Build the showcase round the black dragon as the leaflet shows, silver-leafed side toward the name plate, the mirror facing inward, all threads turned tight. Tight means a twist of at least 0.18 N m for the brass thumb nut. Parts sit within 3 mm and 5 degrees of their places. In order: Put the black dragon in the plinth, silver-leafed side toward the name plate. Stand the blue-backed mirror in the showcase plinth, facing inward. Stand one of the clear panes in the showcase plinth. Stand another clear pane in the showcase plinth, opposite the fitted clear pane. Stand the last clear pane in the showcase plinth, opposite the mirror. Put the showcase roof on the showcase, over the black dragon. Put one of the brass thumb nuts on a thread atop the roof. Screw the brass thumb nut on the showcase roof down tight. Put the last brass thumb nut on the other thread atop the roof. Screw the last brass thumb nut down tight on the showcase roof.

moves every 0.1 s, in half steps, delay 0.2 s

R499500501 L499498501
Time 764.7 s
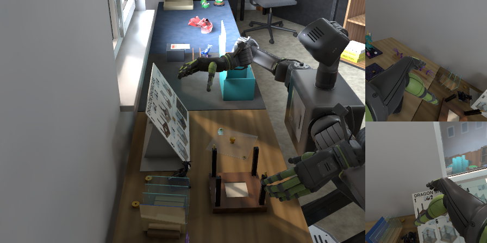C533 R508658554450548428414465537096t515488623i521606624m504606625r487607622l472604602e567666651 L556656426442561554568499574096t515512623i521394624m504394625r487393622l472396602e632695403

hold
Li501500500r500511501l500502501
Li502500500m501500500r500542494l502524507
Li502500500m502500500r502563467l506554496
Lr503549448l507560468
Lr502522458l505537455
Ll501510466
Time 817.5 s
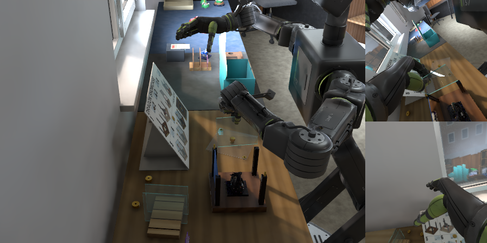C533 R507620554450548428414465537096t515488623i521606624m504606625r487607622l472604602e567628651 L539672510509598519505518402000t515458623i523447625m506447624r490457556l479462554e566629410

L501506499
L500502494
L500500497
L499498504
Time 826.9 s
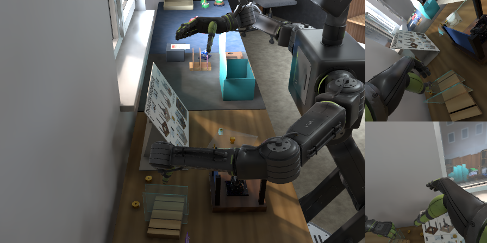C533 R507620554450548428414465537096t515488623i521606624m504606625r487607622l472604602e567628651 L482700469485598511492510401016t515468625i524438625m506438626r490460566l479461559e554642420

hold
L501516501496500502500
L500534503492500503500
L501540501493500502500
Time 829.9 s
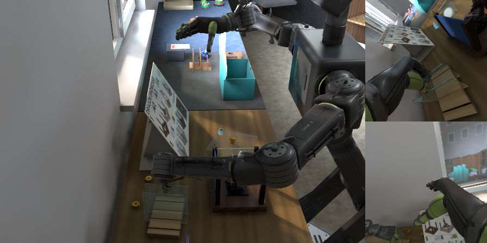C533 R507620554450548428414465537096t515488623i521606624m504606625r487607622l472604602e567628651 L482709468483598506492505400000t514458624i523447625m506446625r490459557l479459552e554645421

L504408501e498454493
L503400500e500454494
L503396500
L506394500
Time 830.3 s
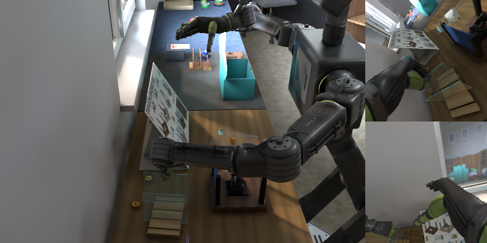C533 R507620554450548428414465537096t515488623i521606624m504606625r487607622l472604602e567628651 L482695469483598507492505400000t514458624i522447625m506447625r490458556l478458551e555639419

L524404501
L557418501500498500500
L584430502500496500500e557472454
L596440503501494499500e562478454
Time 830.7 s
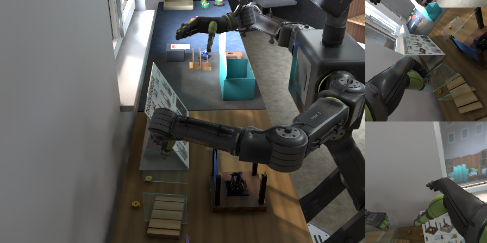C533 R507620554450548428414465537096t515488623i521606624m504606625r487607622l472604602e567628651 L484674469483598507493506400000t514458624i522447625m506447625r490458556l478458551e556630417

L601454504503494497500e569488455
L603470504504494498500
L608482505501494499500
L611492505501494499500
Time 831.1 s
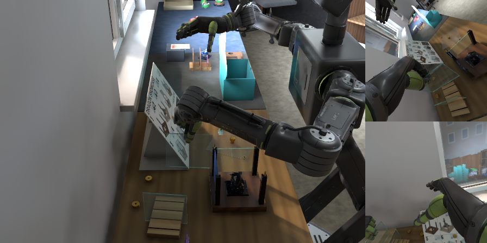C533 R508620554450548428414465537096t515488623i521606624m504606625r487607622l472604602e567628651 L503661470482598507497507400000t514458624i522447625m506447625r490458556l478458551e571626407

L611500505504494498500
L611502505504494498500
L592512507
L561530511501498499500
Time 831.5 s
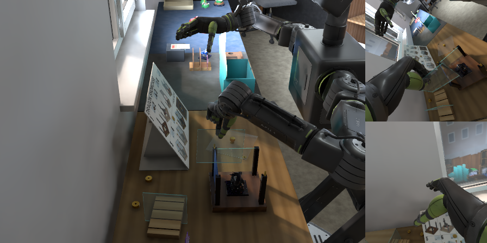C533 R507620554450548428414465537096t515488623i521606624m504606625r487607622l472604602e567628651 L527659471482598508502509400000t514458624i522447625m506447625r490458556l478458551e590628399

L531532510
L511516505
hold
hold
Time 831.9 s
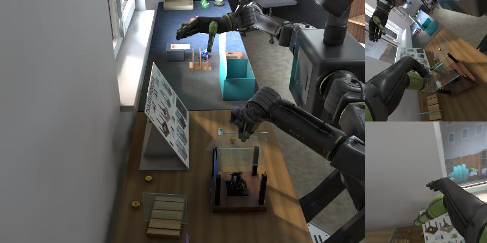C533 R508620554450548428414465537096t515488623i521606624m504606625r487607622l472604602e567628651 L541664473482598509504510401000t514458624i522447625m506447625r490458556l478458551e602631396

hold
L509510503500504506500
L510526504502506510500
L509532503503504508500
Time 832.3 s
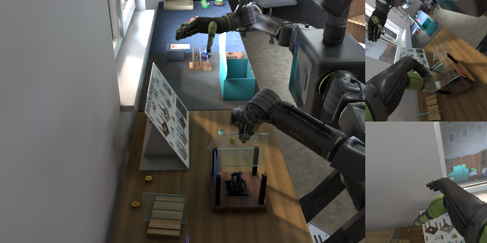C533 R507620554450548428414465537096t515488623i521606624m504606625r487607622l472604602e567628651 L541664473483598509504510401000t514458624i522447625m506447625r490458556l478458551e602631396

L504528501
L501516501
hold
hold
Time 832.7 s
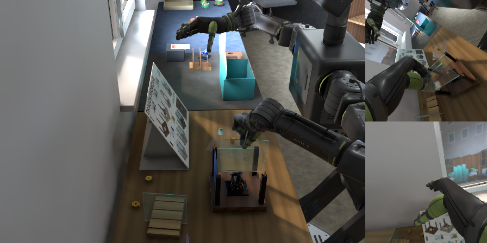C533 R507620554450548428414465537096t515488623i521606624m504606625r487607622l472604602e567628651 L542671473478597511500511401000t514458624i522447625m506447625r490458556l478458551e605632396

hold
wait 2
L503500500
L503506500
L506508500500500503500
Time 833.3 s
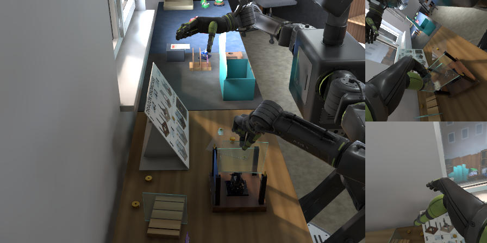C533 R507620554450548428414465537096t515488623i521606624m504606625r487607622l472604602e567628651 L542671473478597511500511401000t514458624i522447625m506447625r490458556l478458551e605632396

L506508503
L506508503
L504504498
L503502494t507460475m498522486r500499500
